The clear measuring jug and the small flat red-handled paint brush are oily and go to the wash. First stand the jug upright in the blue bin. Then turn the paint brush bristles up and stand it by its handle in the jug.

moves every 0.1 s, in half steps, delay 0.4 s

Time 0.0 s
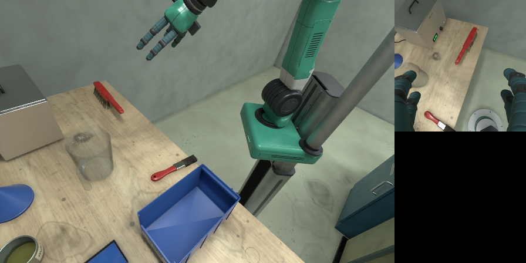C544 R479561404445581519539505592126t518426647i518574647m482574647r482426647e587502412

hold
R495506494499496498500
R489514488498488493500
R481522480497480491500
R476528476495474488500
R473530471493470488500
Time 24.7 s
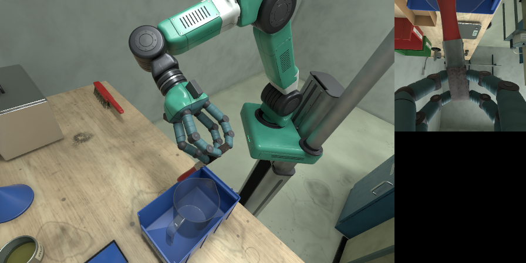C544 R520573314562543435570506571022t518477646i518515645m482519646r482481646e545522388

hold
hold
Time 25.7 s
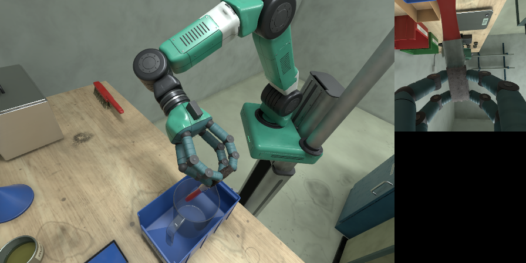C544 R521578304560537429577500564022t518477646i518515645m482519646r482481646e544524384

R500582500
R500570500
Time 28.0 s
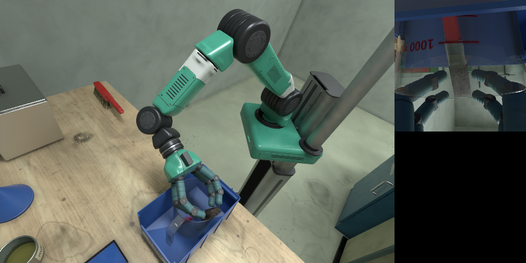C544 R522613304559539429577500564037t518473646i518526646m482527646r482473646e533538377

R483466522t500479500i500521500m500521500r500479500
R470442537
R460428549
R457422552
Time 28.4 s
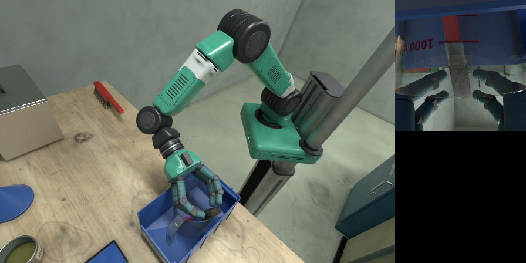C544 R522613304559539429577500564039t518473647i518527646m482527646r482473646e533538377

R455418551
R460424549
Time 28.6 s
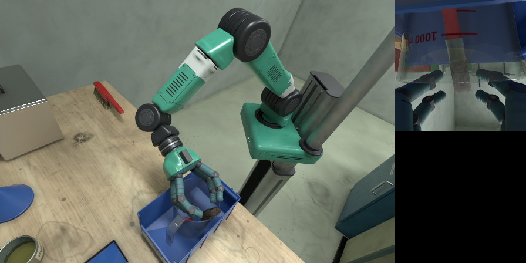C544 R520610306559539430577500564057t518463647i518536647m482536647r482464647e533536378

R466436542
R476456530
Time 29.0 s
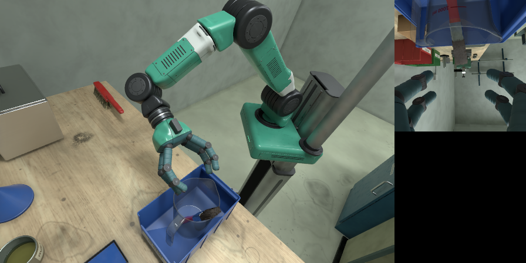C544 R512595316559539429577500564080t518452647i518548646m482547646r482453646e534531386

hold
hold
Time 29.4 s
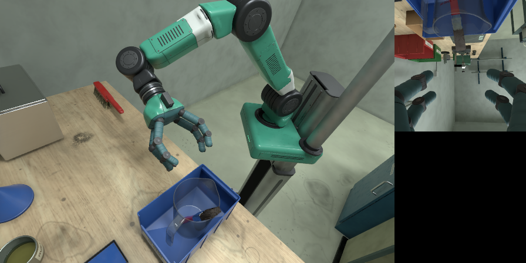C544 R507586322559539429577500564080t518452647i518548646m482548646r482452646e534529391

hold
hold
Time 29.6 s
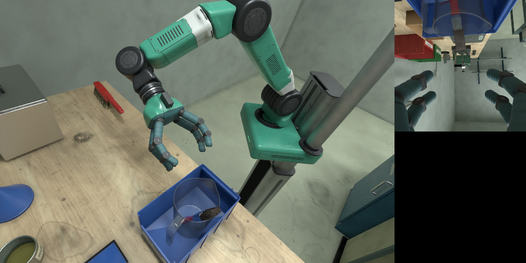C544 R507586322559539429577500564080t518452647i518548646m482548646r482452646e534530391

hold
hold
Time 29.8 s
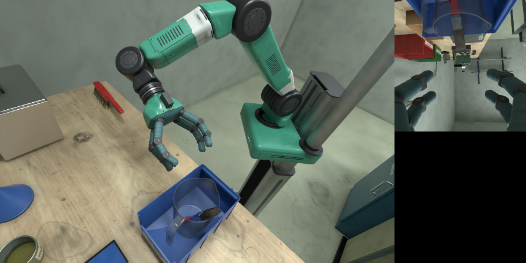C544 R507586322559539429577500564080t518452647i518548646m482548646r482452646e534530391

hold
hold
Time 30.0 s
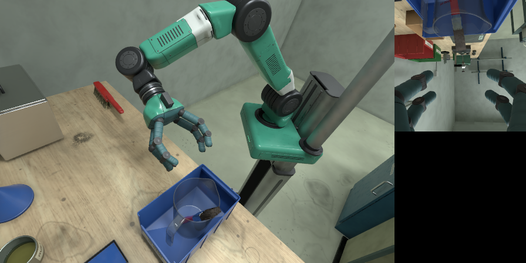C544 R507586322559539429577500564080t518452647i518548646m482548646r482452646e534530391

hold
hold
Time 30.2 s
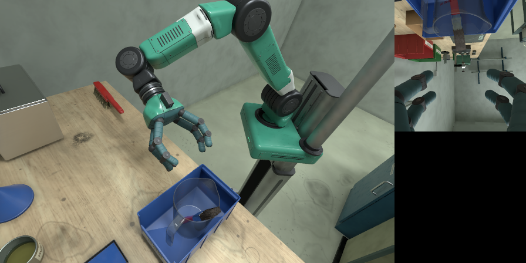C544 R507586322559539429577500564080t518452647i518548646m482548646r482452646e534530391

done
